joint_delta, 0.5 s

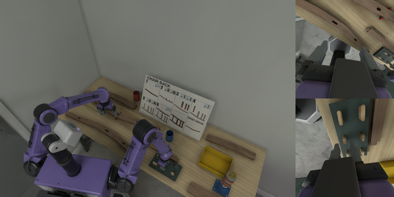R joints 154 12 -36 137 27 -19 -122, 285 -421 93, -1 0 -100, 92 -38 -1, 30. L joints 146 -8 34 80 9 -81 61, 506 -2 293, 0 0 -100, 0 -100 0, 94. Torso joints 680. Base. Camera -237 -437 1381, 64 13 -76, 17 -99 -3

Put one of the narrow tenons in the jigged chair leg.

R484530508497491542482500 L499499500498501499501500
